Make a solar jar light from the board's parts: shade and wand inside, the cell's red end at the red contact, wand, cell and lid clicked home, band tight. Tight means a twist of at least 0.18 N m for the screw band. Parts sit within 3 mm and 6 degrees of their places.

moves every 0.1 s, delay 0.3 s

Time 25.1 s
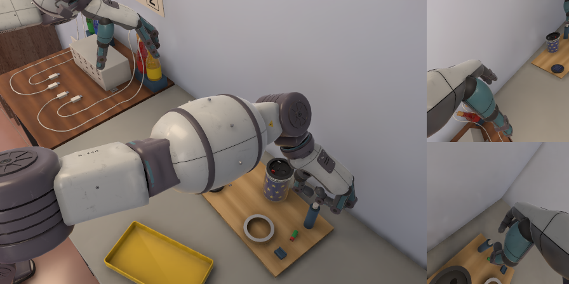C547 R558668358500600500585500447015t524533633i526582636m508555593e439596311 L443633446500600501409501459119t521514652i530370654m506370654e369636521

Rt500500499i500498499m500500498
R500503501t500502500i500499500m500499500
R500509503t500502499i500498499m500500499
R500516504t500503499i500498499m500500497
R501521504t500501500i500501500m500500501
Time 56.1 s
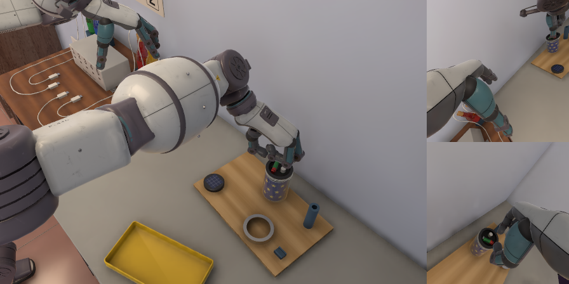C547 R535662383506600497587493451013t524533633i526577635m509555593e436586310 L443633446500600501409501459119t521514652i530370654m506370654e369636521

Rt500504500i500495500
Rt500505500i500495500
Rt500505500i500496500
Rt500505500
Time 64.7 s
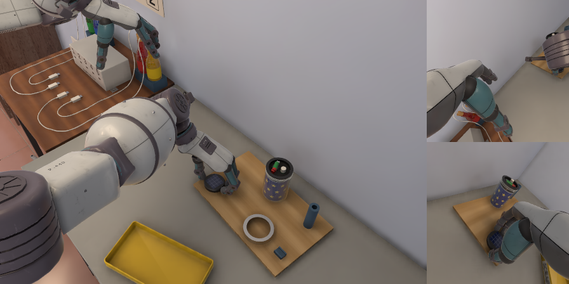C547 R501693391500600501589500455052t521521654i534593655m509593654e437599303 L443633446500600501409501459119t521514652i530370654m506370654e369636521

hold
Ri499497500m500498500
Rm500497500
Rt501505500
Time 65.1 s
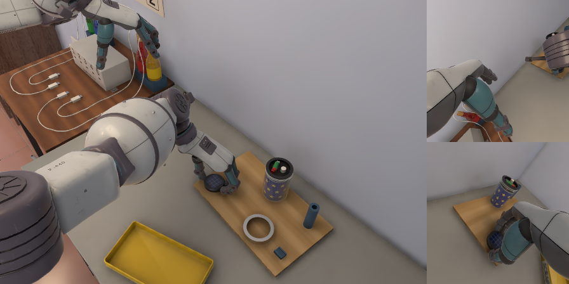C547 R501693391500600501589500455051t521522653i534592654m509593654e437599303 L443633446500600501409501459119t521514652i530370654m506370654e369636521

hold
R500499500
R500492500
R500481500
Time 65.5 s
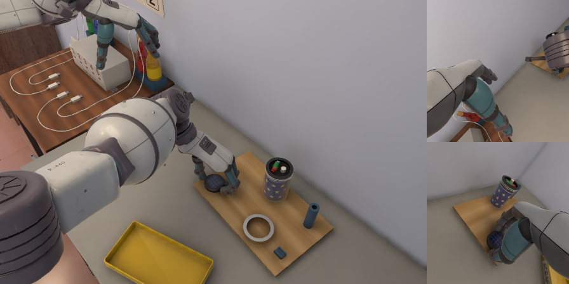C547 R501693391500600501589500455051t521522653i533592655m509593654e437599303 L443633446500600501409501459119t521514652i530370654m506370654e369636521

R500468500500499499500
R499458500500498500500e493484492
R500452500499498500500e493484493
R503451500499498500500
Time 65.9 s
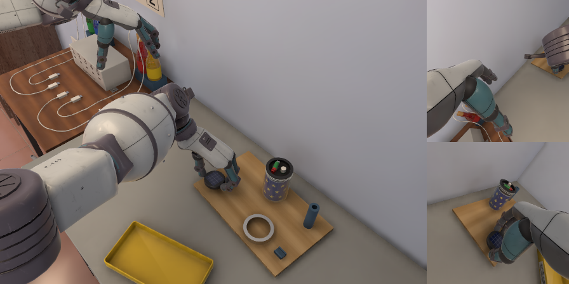C547 R501688391500600501589500455051t522522653i533592655m509592654e436597302 L443633446500600500409501459119t521514652i530370654m506370654e369636521

R511454499500498500500
R521459497500498500500
R534473494
R544489493500498500500e504502508
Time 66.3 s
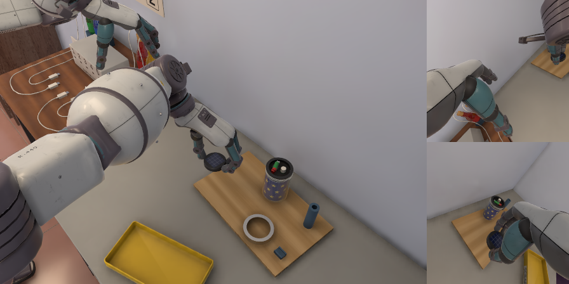C547 R501668391501600500591500457051t522522653i533592655m509592654e433590299 L443633446500600500409501459119t521514652i530370654m506370654e369636521

R549503492500498500500e508511511
R549510491500498500500
R547512491500498499500
R543511492
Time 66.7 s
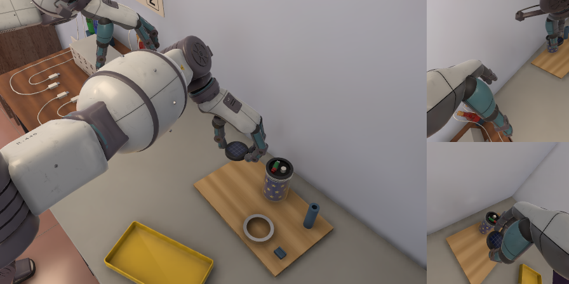C547 R516658389500600500592500460051t522522654i533592655m509592654e433586301 L443633446501600501409501459119t521514652i530370654m506370654e369636521

R534509493500499498500
R524506496
R512504497
R504502499
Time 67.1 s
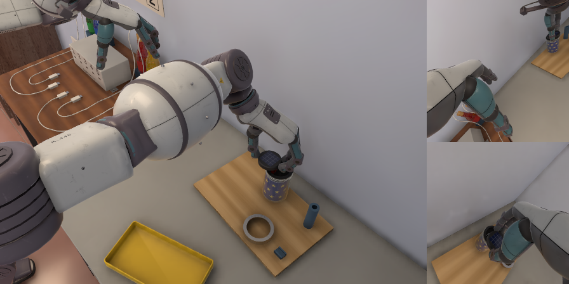C547 R535662385499600500592501462050t522522654i533592655m509592654e436591307 L443633446501600501409501459119t521514652i530370654m506370654e369636521

hold
hold
hold
R500502500502500501500
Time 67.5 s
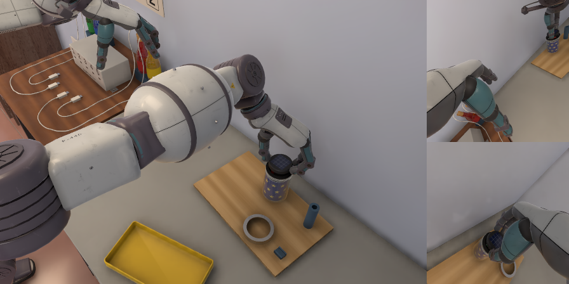C547 R540664384500600500593500462050t522522654i533592655m509592654e438592310 L443633446500600501409501459119t521514652i530370654m506370654e369636521

R500504500
R501505500502500501500
R500505500
R500505500
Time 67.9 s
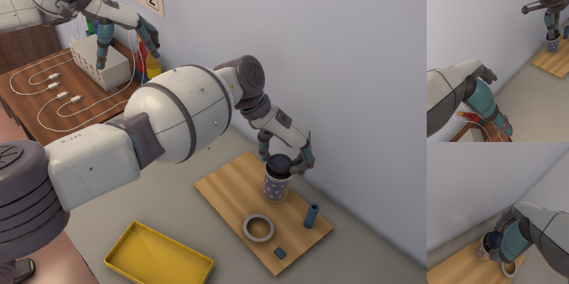C547 R540664385500600501593501462050t522522654i533592655m509592654e438593310 L443633446500600500409501459119t521514652i530370654m506370654e369636521

R500505500
R500503500
hold
R500500500
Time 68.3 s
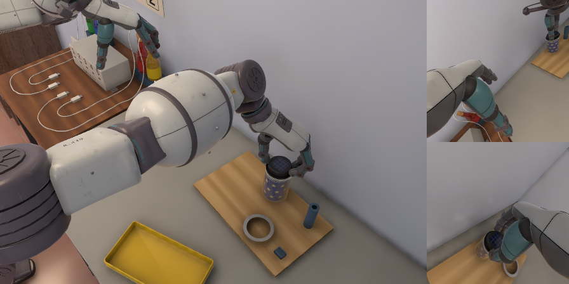C547 R540666385499600502593502463050t522522654i533592655m509592654e438594309 L443633446500600501409501459119t521514652i530370654m506370654e369636521

hold
hold
hold
Rt499506499i500497499
hold
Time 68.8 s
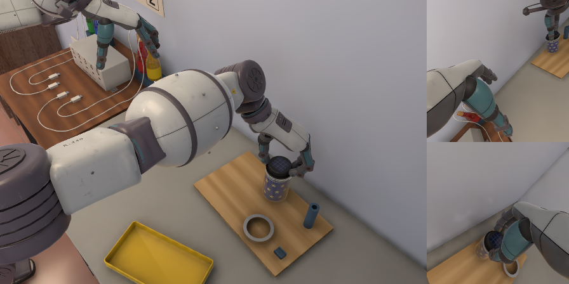C547 R540666385499600502593502463050t522522654i533592655m509592654e438594309 L443633446500600501409501459119t521514652i530370654m506370654e369636521

Rt500503500i500498500m500499500
Rt501500500i500500501m500499500
Rt501499500i500501500m500501500
hold
Rt500499500i500502500m500502500
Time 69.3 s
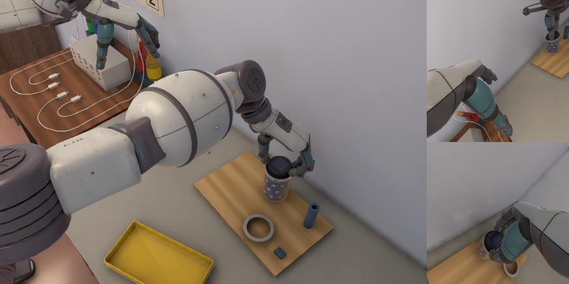C547 R540666385499600502593502463050t521522653i534592654m509592654e438594309 L443633446500600501409501459119t521514652i530370654m506370654e369636521

Rt500499500m500502500
Rt500495500i500505500m500506500
Rt500496500i500505500m500507500
Rt500498500m500505500
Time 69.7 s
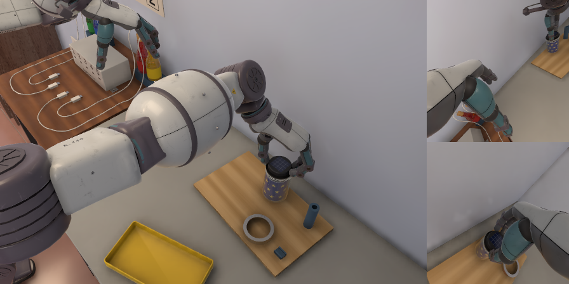C547 R540666385499600502593502463053t522520653i534593655m509593654e438594309 L443633446500600501409501459119t521514652i530370654m506370654e369636521

Rm500501500
R500498500
R500495500499500500500
R500493500498500500500
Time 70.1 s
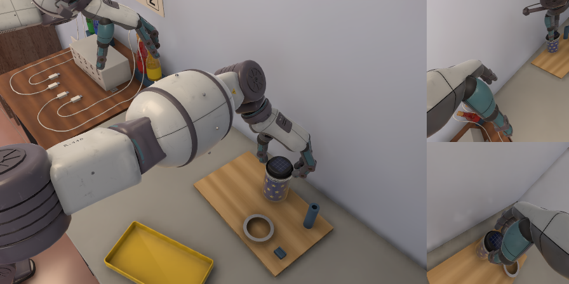C547 R540666385499600502593502463063t521516653i534599655m509600654e438594309 L443633446500600501409501459119t521514652i530370654m506370654e369636521

R500492501
R500493501499500499500
hold
hold
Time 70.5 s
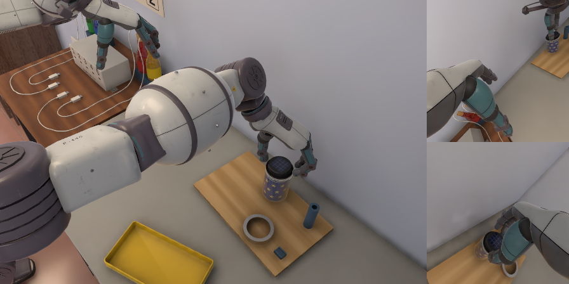C547 R540665385499600501593501462062t522517653i534599655m509599654e438593310 L443633446500600501409501459119t521514652i530370654m506370654e369636521

R500500500
Rt500504500i500497500m500497500
Rt500507500i500493500m500494500
Rt500510500i500490500m500491500
Rt500511500i500489500m500489501
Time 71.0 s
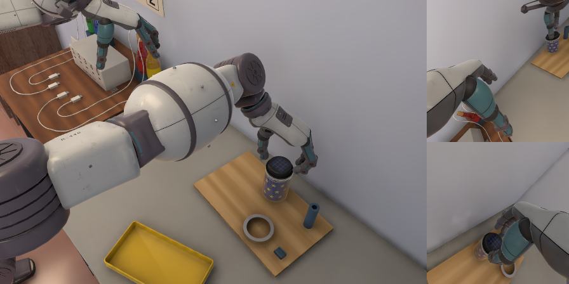C547 R540663385500600500593500462062t522517653i534599655m509599654e438592310 L443633446500600501409501459119t521514652i530370654m506370654e369636521

Rt500511499i500489499m500489500
Rt500510500i500489500m500489500
Rt500510500i500492500m500489500
Rt500508500m500495500
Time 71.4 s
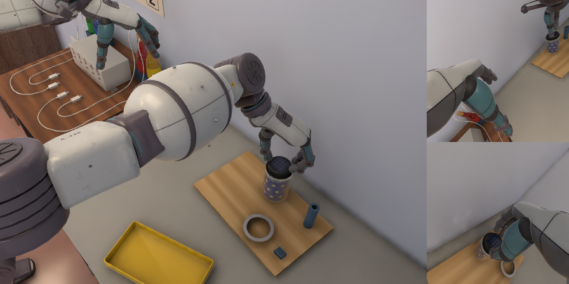C547 R540663385500600500593500462040t522528654i534588655m509588655e438592310 L443633446500600501409501459119t521514652i530370654m506370654e369636521

Rt500503500i500495500m500495500
Rt500499500i500498500m500499500
Rt500503499i500497499m500496499
Rt500501500i500499500m500499500
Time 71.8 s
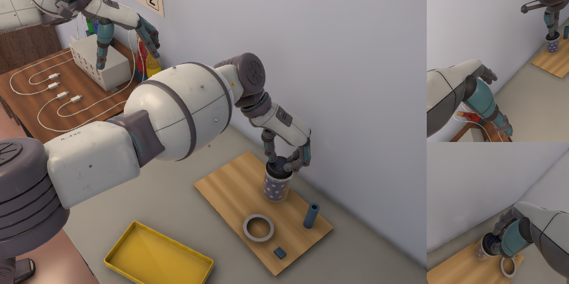C547 R540663385500600500593500462019t522539653i534578655m509577655e438592310 L443633446500600501409501459119t521514652i530370654m506370654e369636521

R500501500t500502500i500498500
R500503500t500504499i499497499m500498499
R500505500t500501500i500500499m500501500
R500507500i500501500m500501500
R500509500t499499501
R500511500i500502501
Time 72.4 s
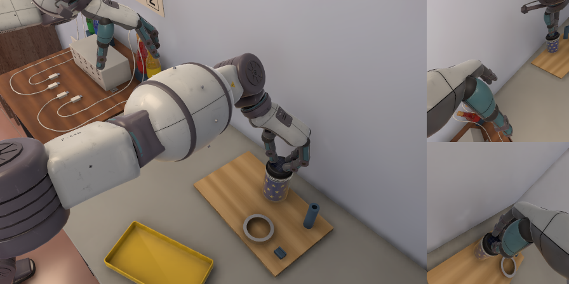C547 R540663385500600500593500462014t522541653i534574655m509575654e438592310 L443633446500600501409501459119t521514652i530370654m506370654e369636521

R500512500
R501512499499500501500
R501509499t500497501m500501501
R501501499t500496501i501502501
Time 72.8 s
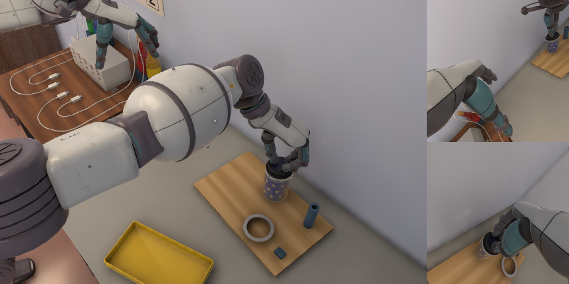C547 R540664385500600501593500462012t521543653i533574654m509575654e438592310 L442633446501600501409501459119t521514652i530370654m506370654e369636521

R501497499
hold
Rt500500499
Ri500499500m500499500
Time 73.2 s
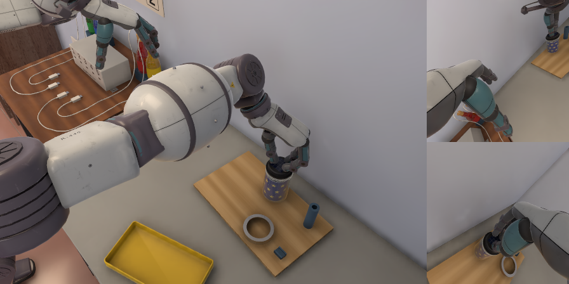C547 R540664385500600500593500462013t521542653i533575654m509575655e438592311 L443633446501600500409501459119t521514652i530370654m506370654e369636521

hold
Rt500501500 Le498495503
Le495484508
Le492474512
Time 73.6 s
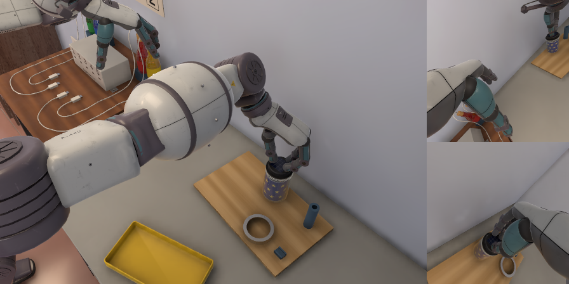C547 R540663385500600500593500462016t521540653i534576655m509576655e438592311 L443633446501600501409501459119t521514652i530370654m506370654e369636521

Le491470512
R500499500 Le490470512
Le491472509
Le492481508
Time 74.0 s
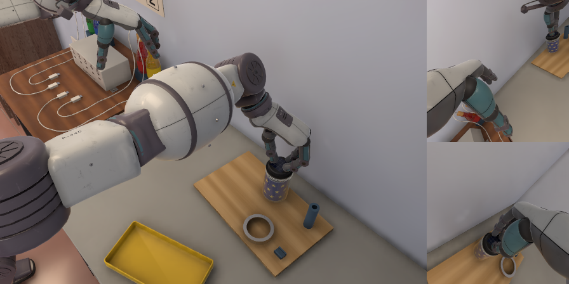C547 R540663385500600500593500462014t521541653i534575655m509575655e438592311 L443633446500600501409501459119t521514652i530370654m506370654e367630524

hold
hold
hold
R498493498500498500500t500498500i500501499m500502499 L507501492498498498500t500499500e503493497
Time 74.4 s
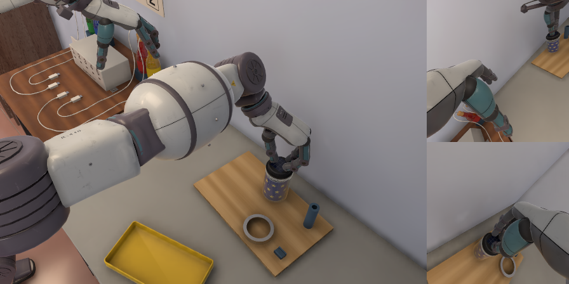C547 R540663385500600500593500462014t521541653i534575655m509575655e438591311 L443633446500600501409501459119t521514652i530370654m506370654e364619528

R496488494500497500500 L515502483496496496500i500501500m500502500e507488493
R490491486500496500500t500495500i500505500m500505500 L524502472494493493500t500498501m500501500e515492485
R485501478500496500500t500498500i500502500m500502500 L532503464492491490500t500497501m500502500
R483507475501495500500t500496500i500505500m500504500 L537505458490490489500i500503501m500501500
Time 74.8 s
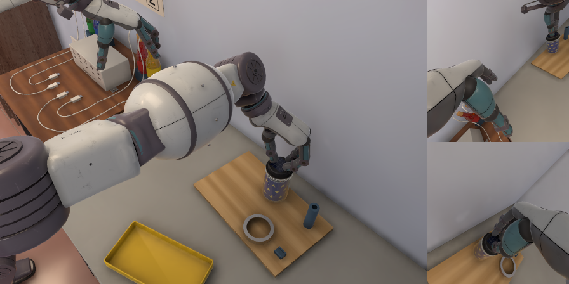C547 R540662385499600500593500464014t521541653i534575655m509575655e437591310 L444633445502600499409501458119t521513652i530370654m506370654e364618527

R483508475501495500500t500499500i500501500m500501500 L540506456490489488500t500496501i500505501m500502500e529514466
R483509476500495500500t500495500i500505500m500505500 L541506455490489487500m500505500e528513464
R483509477500495500500t500498500i500502500m500502500 L540505454489489486500t500496501i500504501m500502500e527514461
R485511476500495501500t500495500i500505500m500505500 L540507455489489487500t500501500i500501500e526516459
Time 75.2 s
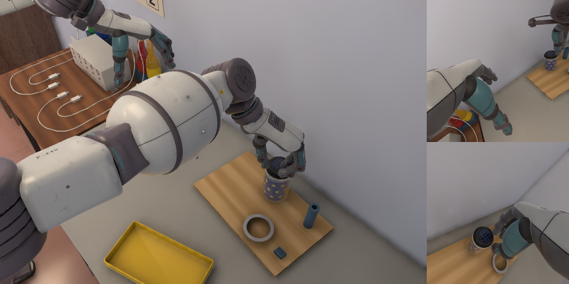C547 R534661377500600500595500469022t521537653i534579654m509579654e433591299 L457634430515598489416507447118t521510653i530372654m506372654e373618518

R488514475500495501500t500499500i500501500m500501500 L541511456489489487500t500498500i500503500m500503500e524518458
R494518476500496501500t500495500i500504500m500504500 L540519461489488486500t500498499m500505500e520524460
R499520478501496500500t500498500i500501500m500501500 L538526468489487485500t500497500i500503500m500505500e515530464
R502523484501495500500t500495500i500505500m500505500 L534534477488487485500m500505500e509536471
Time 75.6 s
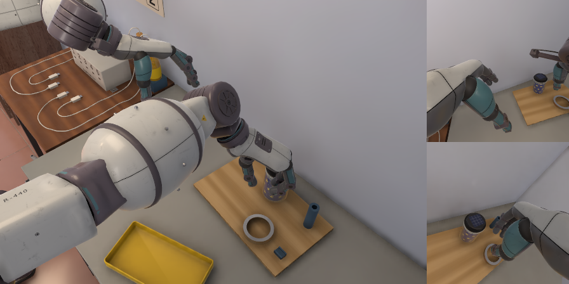C547 R528665367501600500597499477029t521533653i534583654m509583654e427593285 L476636411534592479427512433110t521507654i530377655m506375654e385623502

R503526488500495500500t500499500i500501500m500501500 L530539483486486484500t500498499i500503500m500504500e505540475
R503524493500496500500t500496500i499504500m500504500 L526544489486485483500t500497500e501545478
R502521497500497500500t500493500i499506500m500506500 L523546492486485483500t500496500i500503500m500503500e498547478
R501512500t501490500i500510500m500510500 L522547493486485483500i500501500m500501500e497546475
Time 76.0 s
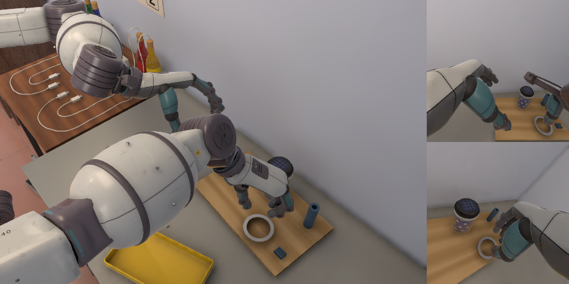C547 R526673358500600500599500484036t521530653i534586654m509586654e424598277 L493646397555579473442513419104t522505654i530381655m506380654e392635487

Rt501489500i500511500m500511500 L521545494487486484500t500492501i500504500m500503500e496542472
Rt500488500i500511500m500511500 L518538495490488486500t500500499i500500499m500501500e496534474
Rt500488500i500511500m500511500 L513528496492491490500t500501500i500499500e497524479
Rt500490500i500510500m500510500 L506516498495495494500t500494500i500504500m500504500
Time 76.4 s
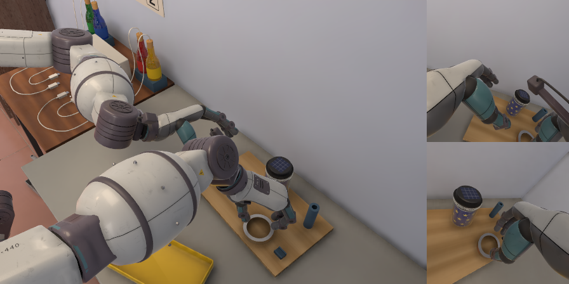C547 R527682356500600500599500488050t521523653i533593655m509593654e424601276 L505663393577558473463506407097t522501654i530384655m506384654e392653477

R500500500 L502505500t500499500i500501500m500501500
Rt500497500
hold
R500501500
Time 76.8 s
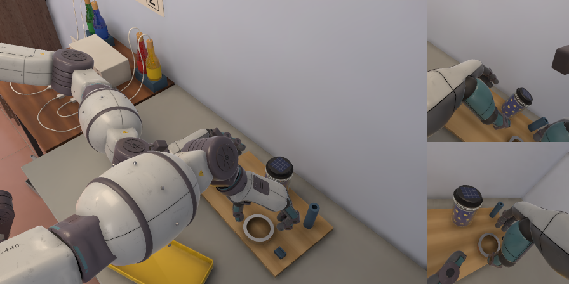C547 R527682356500600500599500488078t521509653i534607655m509607654e424601276 L511675392588543478476500403093t522499654i530385655m506385654e391663468

R500507501
R500514502
R499520502
R499522502
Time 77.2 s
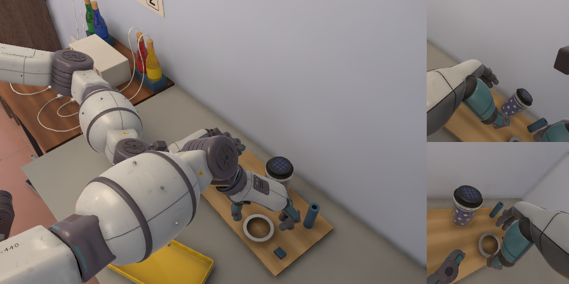C547 R527682356500600500599500488084t521506653i534610655m509610654e424601276 L511675392588542478476500403091t521498653i530386655m506386654e391664468

R500519501e503509502
R500513500
R500506499
R500501500
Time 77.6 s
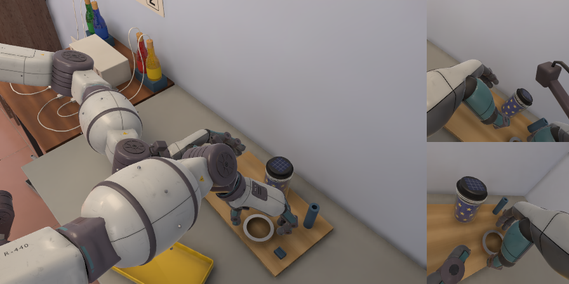C547 R527689357500600500599500488084t521506653i534610655m509610654e425603278 L511675392588542478476500403091t521498653i530386655m506386654e391664468

hold
Rt500505500i500496500m500496500
Rt500506500i500495500m500495500
Rt500506500i500495500m500495500
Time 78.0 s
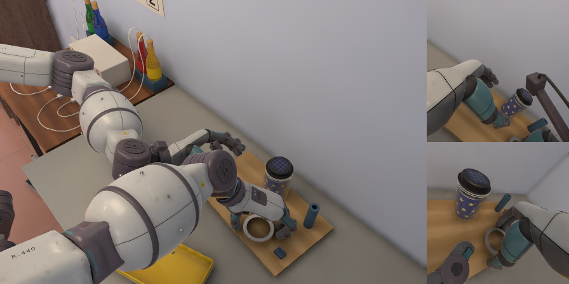C547 R527693357500600500599500488084t521506653i534610655m509610654e426605278 L511674392588542478476500403091t521498653i530386655m506386654e391664468

Rt500505500i500495500m500495500
Rt500505500i500495500m500495500
Ri500495500m500495500
Rt500501500i500499500m500499500
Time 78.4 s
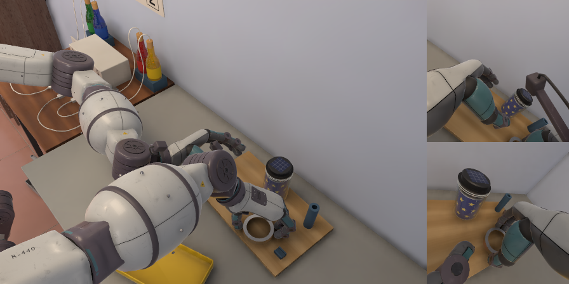C547 R527693357500600500599500488074t521511653i534605655m509605654e426605278 L511675392588542478476500403091t521498653i530386655m506386654e391664468

Rt500504500i500499500m500499500
Rt500508500i500498500m500498499
Rt501510500i500496500m500496499
hold
Rt501510500i499495500m500495500
hold
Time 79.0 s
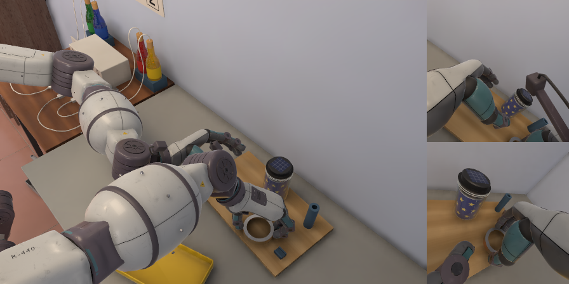C547 R527693357500600500599500488069t521514653i534602655m509603654e426605278 L511675392588542478476500403091t521498653i530386655m506386654e391664468

Rm500494499
hold
R500495500500498501500 L504502499
R500485500500495500500 L511506497
R500471500500491500500 L520510494
R500458500501487500500 L529514491501499500500e506496474
R501449501501484500500 L530515491e506495472
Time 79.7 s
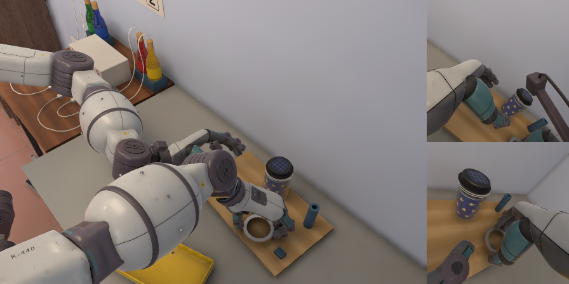C547 R527692357500600500599500489068t522514654i533602655m509602654e425605278 L511675392588542478476500403091t521498653i530386655m506386654e391664468

R502445502500483500500 L524512493e505496477
R505450512500483500500 L514508496
R510459527500483500500 L506502499
R514476539500483501500e516494525
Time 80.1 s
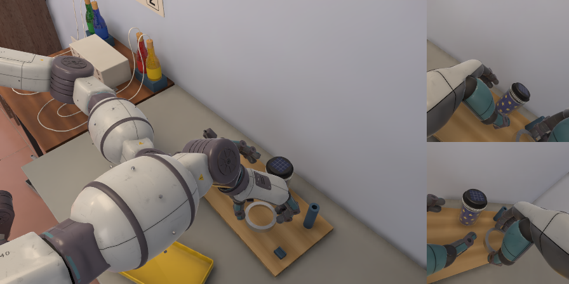C547 R527676357500600500600500507068t522514654i533602655m509602654e421601273 L522680389588542479477500403091t521498653i530386655m506386654e394663458

R516495545501484501500
R515508541501486500500 L501501500
R512510531501489499500
R507506518501494499500
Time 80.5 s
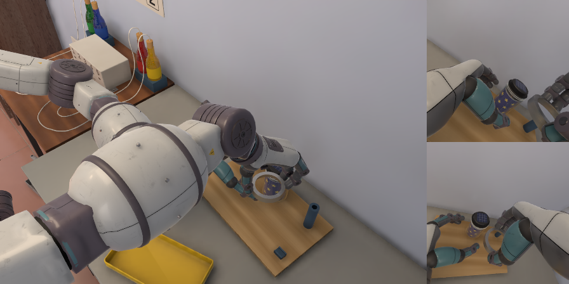C547 R531659367500600500595500532068t522514654i533602655m509602654e424596278 L526682388588542479477501403091t521498653i530386655m506386654e394662454

R502503507500498500500
hold
Rt499510499i500495500m500495500
hold
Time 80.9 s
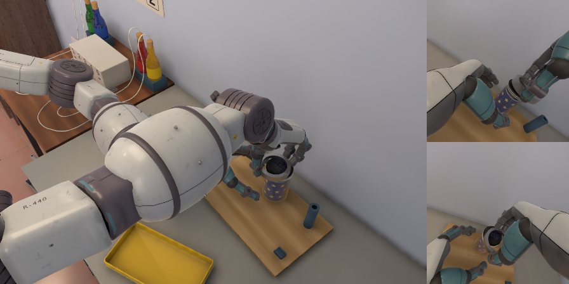C547 R536662381499600500588501547068t522514654i533602655m509602654e430597289 L526682388588542479477501403091t521498653i530386655m506386654e394662454

L503502500
L508504499
L513507497499501500500
L516509496
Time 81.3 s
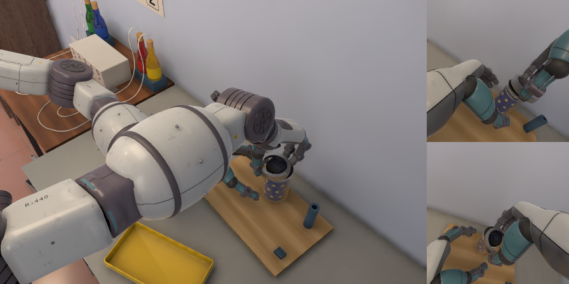C547 R535662381499600500588501547068t521514653i534602655m509602655e431597290 L526682388588542479477501403091t521498653i530386655m506386654e394662454

L518510495
L517509495
R500500500 L516508496
Rt502510499 L513506496
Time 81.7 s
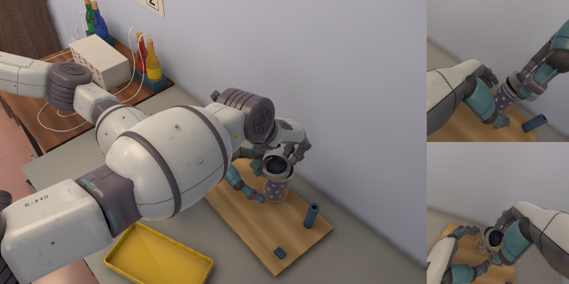C547 R535662381499600500588501547068t520514653i534602655m509602655e431597289 L531685387588542478476500403091t521498653i530386655m506386654e395662450

L509504497
hold
L501500500
Lt500499500i500502500m500502500
